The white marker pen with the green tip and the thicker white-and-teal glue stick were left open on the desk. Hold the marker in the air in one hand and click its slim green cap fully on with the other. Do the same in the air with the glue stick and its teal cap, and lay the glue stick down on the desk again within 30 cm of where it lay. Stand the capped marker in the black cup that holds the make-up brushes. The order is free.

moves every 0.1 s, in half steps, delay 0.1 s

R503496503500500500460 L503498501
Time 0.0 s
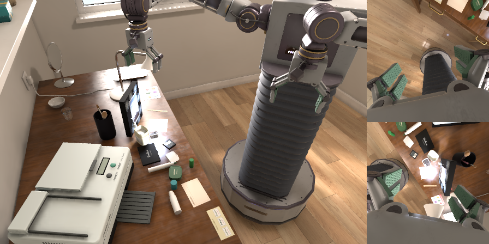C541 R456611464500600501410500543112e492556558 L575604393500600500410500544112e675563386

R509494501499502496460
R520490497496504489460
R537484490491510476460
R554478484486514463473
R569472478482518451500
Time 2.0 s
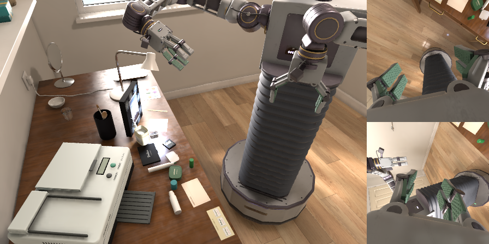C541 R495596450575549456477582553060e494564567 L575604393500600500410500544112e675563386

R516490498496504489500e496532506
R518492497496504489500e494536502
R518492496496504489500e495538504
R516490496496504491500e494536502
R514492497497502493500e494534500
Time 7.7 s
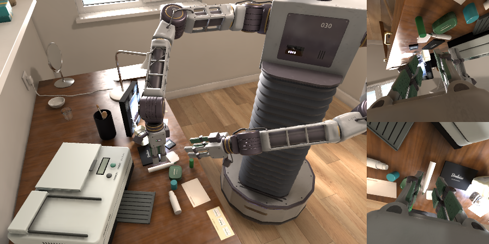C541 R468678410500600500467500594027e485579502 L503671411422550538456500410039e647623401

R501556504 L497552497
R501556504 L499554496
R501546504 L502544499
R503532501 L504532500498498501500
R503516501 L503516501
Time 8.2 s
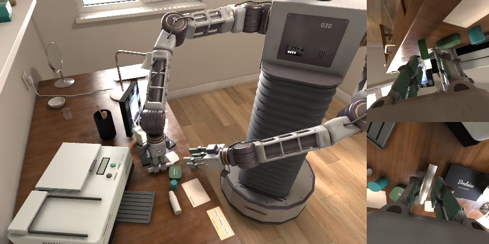C541 R468692411500600501467499594027e486586498 L502685410422550538456500410039e643630408

R504506500e505504485 L503508501
hold
R503496501
hold
R503496501500500500473 L503496501500500500461
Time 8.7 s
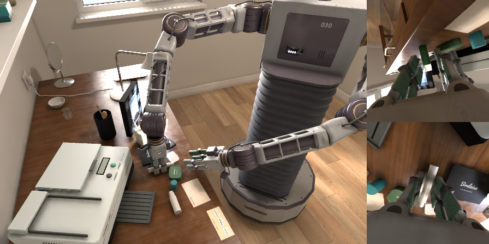C541 R468694410500600500467500594027e487586497 L502687410422550538456500410039e642631410

R503496501
hold
hold
hold
hold
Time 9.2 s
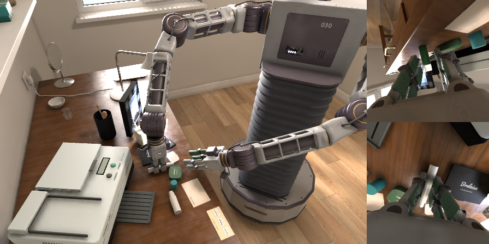C541 R468694410500600500467500594017e487586497 L502687410422550538456500410038e642631410

hold
hold
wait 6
R503484501 L505484502
R503470501 L505468502
R502446499499502498500 L504444499503498501500
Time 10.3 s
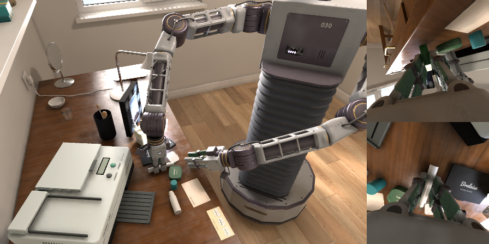C541 R468693411500600500467500594017e487586497 L502687410422550538456500410018e643631409

R504426499499506496500 L502426495506494504500
R503412492496516491500e499472513 L501416487514484510500
R506410487494528485500 L502414478523474517500
R507408480492540478500 L501418468532466522500
R507410474490548474500 L500420461536460527500
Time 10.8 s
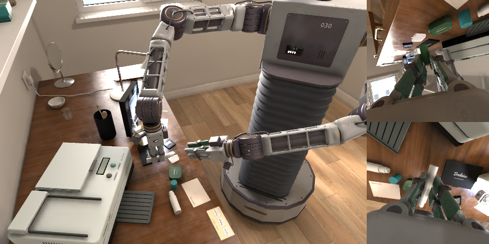C541 R468676409506600497478504597017e485580502 L502669407415541533466506406018e649627402

R505412474487550471500 L500422460538456528500
R507410474487552471500e498488511 L501422457539454530500
R507408474487552471500e499484513 L502422459539454530500
R508410471489552470500e500488511 L502422459538456528500
R507416474489548472500e500490511 L501420457540456528500
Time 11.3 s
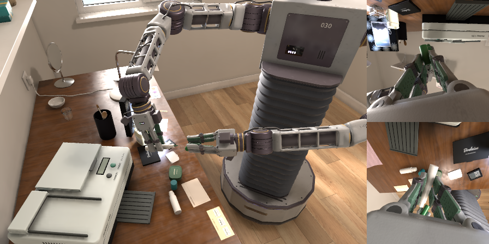C541 R470653402525595480525514596017e484576508 L502650396401511506498533406018e659631400

R504426477489544476500 L501422457540456528500
R504442483492532484500 L503424458538454528500
R505462490496520489500 L502426461538454528500
R505480496498510494500 L500434466535458525500
R504492499 L495446474530464523500
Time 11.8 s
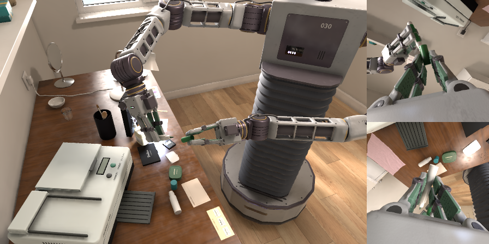C541 R470637396533587464558512581017e483574512 L502630385406490467519565427018e656630400

L487468488521474516500
L481486501512484510500
L484498508507492506500
L489502511
L496502506
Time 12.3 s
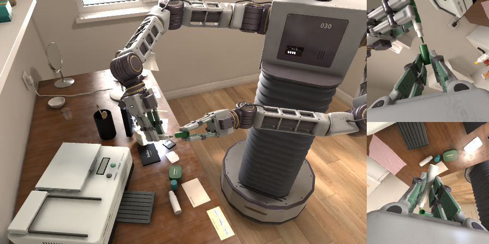C541 R470636396533587463559512580017e483574513 L498624382416486447523579444018e647634408

hold
hold
L503496501
L502496499
L500496494501502497500
L500494487501504497500
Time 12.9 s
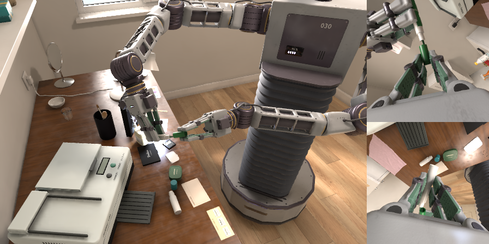C541 R470636396533587463559512580017e483574513 L497624382416486447523580444018e646634409

L498496490501504497500
L497498499
L496500506
L495502508
hold
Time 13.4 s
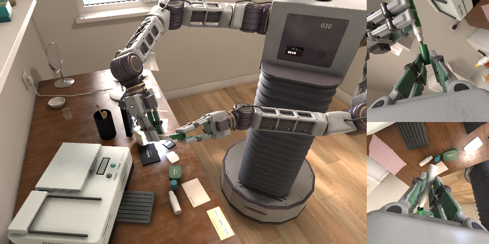C541 R471636396533587463559512580017e483574513 L495625381415488449523580444018e645633408

L501498504
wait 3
L501496502
L499498503
hold
L499498503
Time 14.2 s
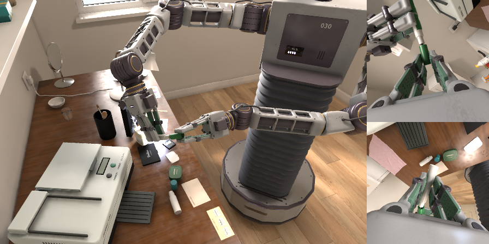C541 R471636396533587463559512580017e483574513 L494625382415488449523580444018e644633409

L500498506e491494504
L500498506e491494504
L500498506e491496504
L498500505
L498498501
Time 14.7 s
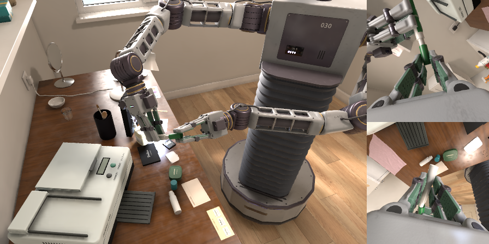C541 R471636396533587463559512580017e483574513 L493626383415488449523580444018e643632409

L497498499
L499496498500502500500
L497498497502506499500
L496498495505510496500
L497498497506514493500
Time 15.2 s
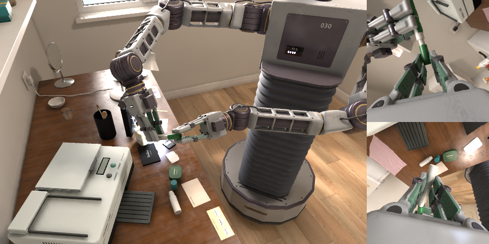C541 R470636396533587463559512580017e483574513 L492626382414488450522580444018e642632409

L497498499505516492500
L496498501504516494500
L496500501504514494500
L495500504503510497500
L496500506501504497500
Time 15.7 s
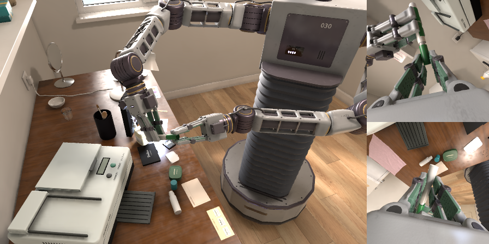C541 R471637396533587463559512580017e483574513 L490627382408496461519581445018e644627405

L496502506
L496500506
L498502505
L497502508
L495502508
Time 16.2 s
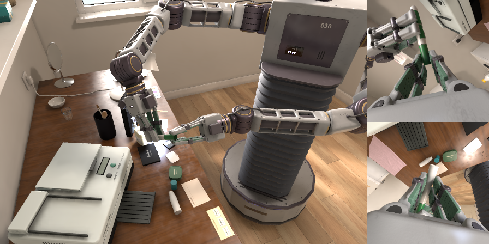C541 R470637396533587463559512580017e483574513 L489628382407497463519582445018e643627405

L495502508
L493502509
L493504511
R512490498497498497500 L492504512
R504496500500500500500 L505496502
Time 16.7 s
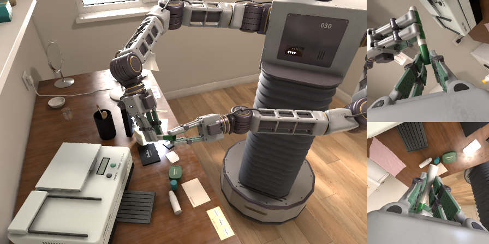C541 R469637396532588464560512580017e483574513 L488628383407497463519582445018e642627406

hold
L504494500
hold
hold
hold
R503496501500500500521
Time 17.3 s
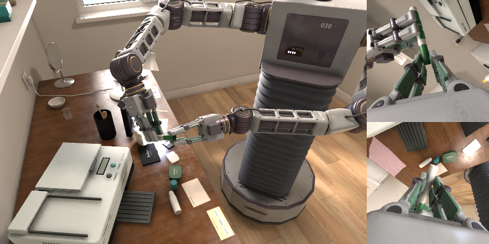C541 R469637396532587464559511580017e483574513 L488628383407497463519582445018e642627406

hold
hold
hold
R503494503 L504494500503502501500
R500488504502502495500 L506494498510502503500
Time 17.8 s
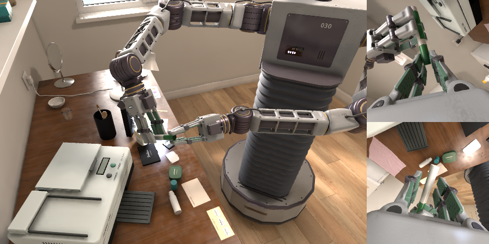C541 R469637396532587464559511580038e483574513 L488628383407497463519582445018e643627406

R497480508504502488500 L507494491519504506500
R491472510507504480500 L507494485531506510500
R490466512507508474500 L507494478541508512500
R490462514508510469500 L507492478546508515500
R492460514509514467500 L509494479549510516500
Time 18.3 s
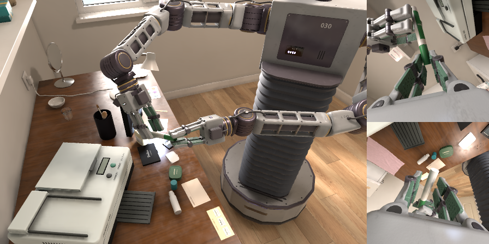C541 R467632398542584466563500578038e484574510 L489628380406498467511592463018e644629406

R494456513508516469500 L508496482551510517500
R498458511506520472500 L507496485551510517500
R504460509506524472500 L505494490551510517500
R505464509505526474500 L505496490549510516500
R508464505503524480500 L503496492545508513500
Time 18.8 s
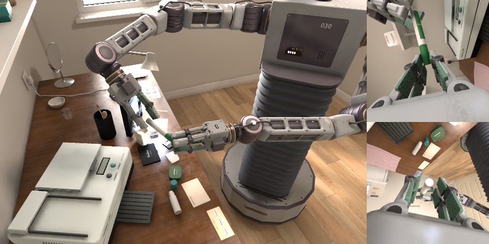C541 R465623400558573463572476566038e484575509 L490628375403497474495600508018e645632408

R510468505501522485500 L503496497538508511500
R510478503500516489500 L503494497527506509500
R507486502500510494462 L502496499515504505500
L503496501507500502500
hold
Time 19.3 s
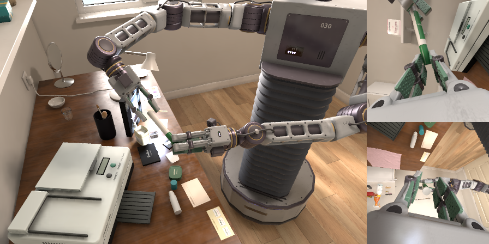C541 R466617401560566455578465552035e483576515 L490628374402495479487592537018e645633409

L503496503500500500500
R505496502 L503496501
hold
hold
hold
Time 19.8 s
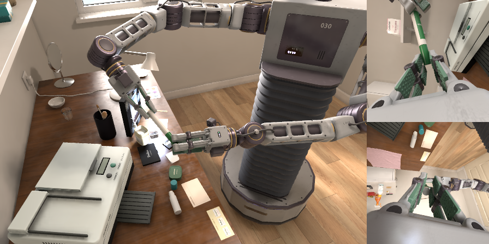C541 R466617401560566454578465552017e483576516 L490628374402495479487592538018e645633409

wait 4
R507496502
hold
hold
hold
L503496501500500500520
hold
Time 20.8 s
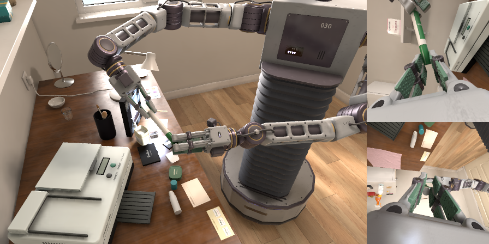C541 R467617401560566454578465552017e483576516 L490628374402495479487592538018e645633409

hold
hold
hold
hold
R500494504 L509496501
R495490510503502501500 L520500501
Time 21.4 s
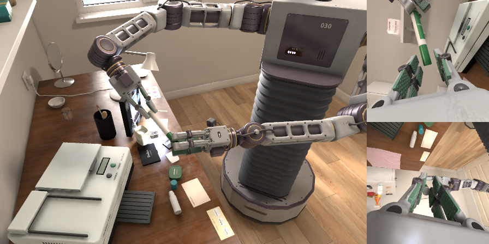C541 R467617401560566454578465552017e483576516 L490628374402495479487592538038e645633409

R484482525508504503500 L534502500
R466472547516508509500 L553504499
R447462569529512515500 L558502500
R433454587539518519500 L547504499
R423456597547520523500 L528500500
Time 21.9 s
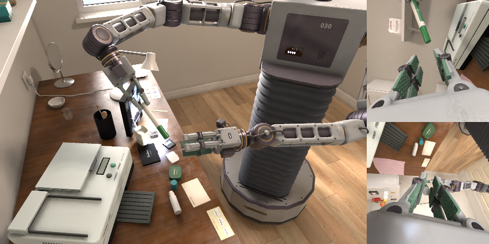C541 R459612410554574459583464544017e483573519 L499629374402495479487592538038e654636406

R416466605550522524500 L513498501
R414480605552522523500e509466478
R414494607552524525500e508470476
R416508606553524527500e506478472
R416524606553522527500e504492466 L504496500
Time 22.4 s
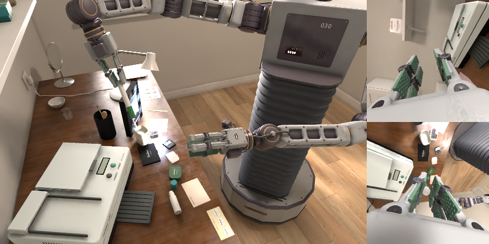C541 R436606435530594487595471512017e484565520 L502630374402495479487592538038e658637405

R419536603550522526500e502496461
R425550597547522523500
R434556587542518521500
R451560568534514517500
R468554544524508512500
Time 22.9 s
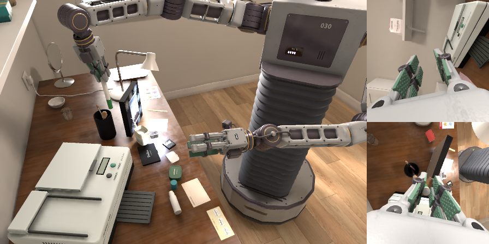C541 R415617460511597524599492486017e485565514 L502630374402495479487592538038e658637405

R487540522512504508500
R499522509
R504506505501500502500
R505498502
hold
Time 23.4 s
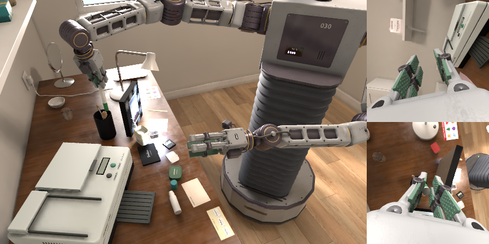C541 R410627466506594534598500481017e484569512 L502630374402495479487592538038e658637405

hold
R503500503
R501504508
R498512511
R495520515
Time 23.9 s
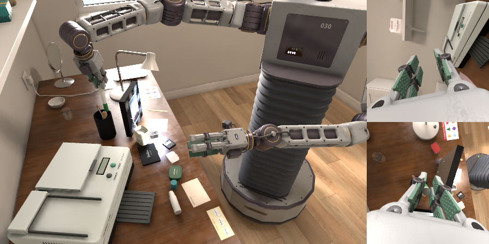C541 R409628467506594534598500481017e484569512 L502630374402495479487592538038e658637405

R495534515
R497544514
R502556510
R505566507
R507572506
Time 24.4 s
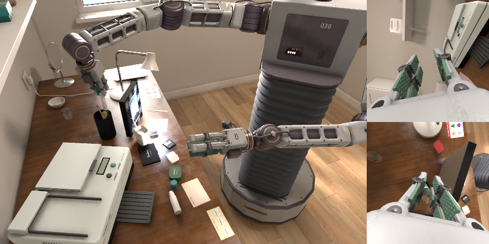C541 R408640469507594534598500481017e483574513 L502630374402495479487592538038e658637405

R506572504
R505566502
R504556500
R504540500
R505528502
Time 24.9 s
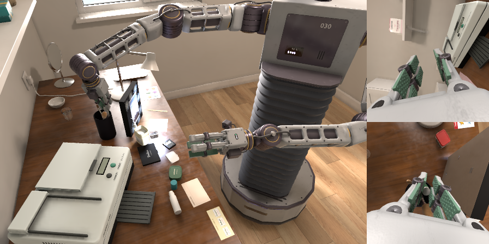C541 R408658470507594534598500481017e483582511 L502630374402495479487592538038e658637405

R505514502
R505506502
hold
hold
hold
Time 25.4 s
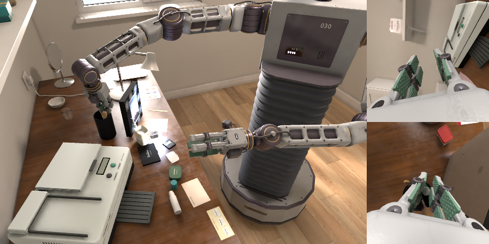C541 R408662470506594534598500481017e483584510 L502630374402495479487592538038e658637405

hold
hold
R505494502
hold
hold
R505494502500500500513
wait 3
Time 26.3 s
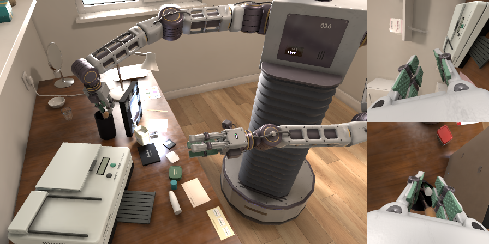C541 R408662470506594534598500481030e483584510 L502630374402495479487592538038e658637405

hold
hold
hold
hold
R503492503 L502496506508496499510
R503488503 L504496509516490498500
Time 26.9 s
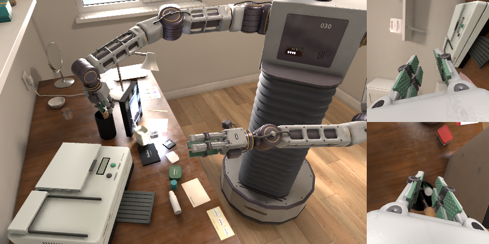C541 R408662470506594534598500481030e483584510 L502630374402495479487592538038e658637405

R503476503 L503494518530482495500
R501462504 L505494524542474493500
R501438504 L503492531551470494500
R505418502 L504494533557466491500
R511408496499492496500e504464494 L503494531558466491500
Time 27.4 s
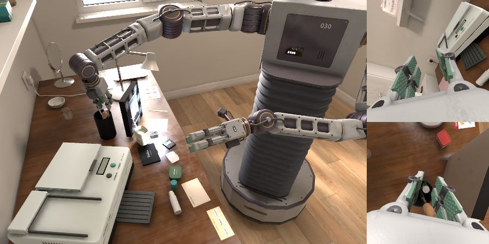C541 R407655470506594534598500481030e483581511 L502629378407507463481577561048e655642411

R521406481497480493500 L504494533561464492500
R537418456493458488500 L504494533559464493500e431500556
R554436435491436482500 L504494533558464491500
R568452419490420478500 L504494533560466490500e431474537
R572464409488410475519 L503496535560466490500e438454511
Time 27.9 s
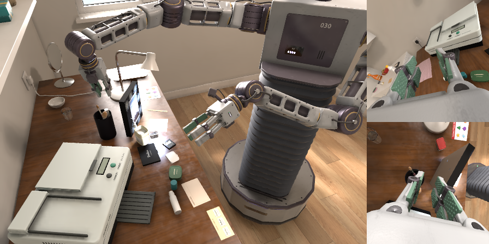C541 R414634461505595531599491510030e483572515 L502629386423537448462539584048e640645425

R577474403486406475500 L504496533554466490500e447442490
R578480402486404475500 L505494530548470492500e456442485
R577484403487404477500 L504494522537478495500e468452484
R577488403485402478500 L504494516524486495500e479462484
R577492403486402480500 L503496507512494498500e488476490
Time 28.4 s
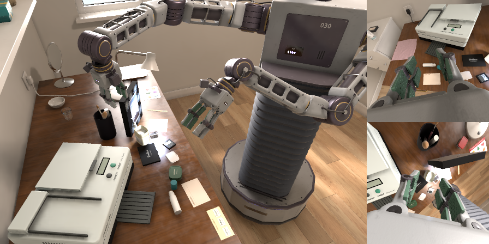C541 R433628437503597524555478581049e485568509 L502628394439564452440503580048e629634424

R577496405487402483500 L503496503
R577500403488402485500
R575502405489402487500e519502437
R575504403489402487500e525504435
R577502403488402490500e526506433
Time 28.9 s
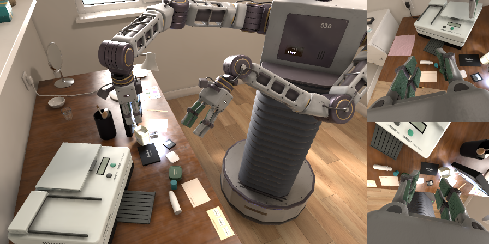C541 R452628411502599515468486594049e488568497 L503628395441567454438500579048e628632423

R575506405488402492500e529508429
R572506409489404493500
R573508410490406495500
R571508411490410497500
R568508414490412497500
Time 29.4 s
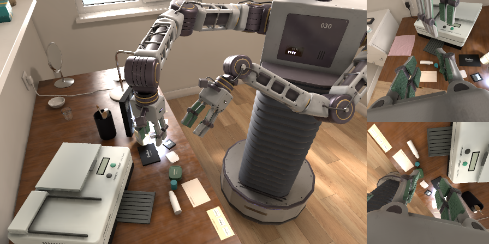C541 R471631387500600507407498536049e496570481 L503628395441567454438500579048e628632423

R566508420490416497500e549514430
R553506435493432498500
R536502459494454500500
R520498480496474501500
hold
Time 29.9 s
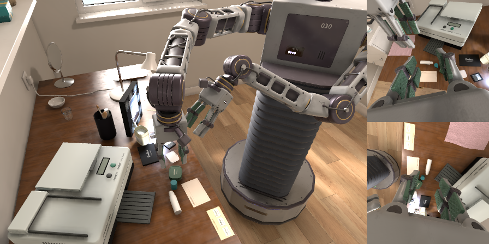C541 R485633369500600501403501474049e506573467 L503628395441567454438500579048e628632423

hold
hold
hold
hold
R503498503
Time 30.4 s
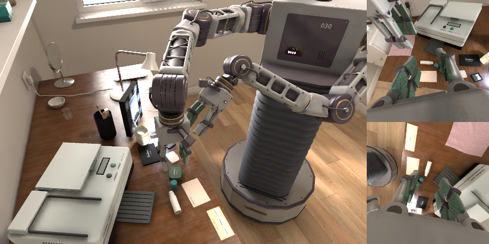C541 R486633367500600500405500467049e506573467 L502628395441567454438500579048e628632423

R501498502
hold
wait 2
R505498502
R505504502e507514491 L503504501e496504501
R503516503e507526491 L503516501e496516501
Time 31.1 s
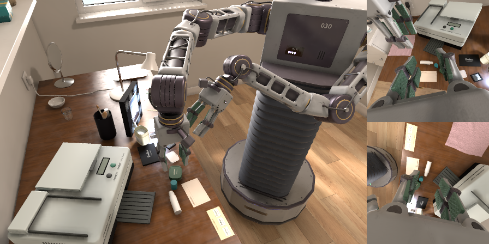C541 R486634367500600500405500467049e506573466 L502628395441567454438500579048e628632423

R503530503e509538490 L503530501e496530501
R503540503e509546490 L503540501e498538501
R503548503e507552491 L503548501e500542500
R503544503e507550491 L504544500500500500500e498540501
R503538503e509548490 L504538500e498538501
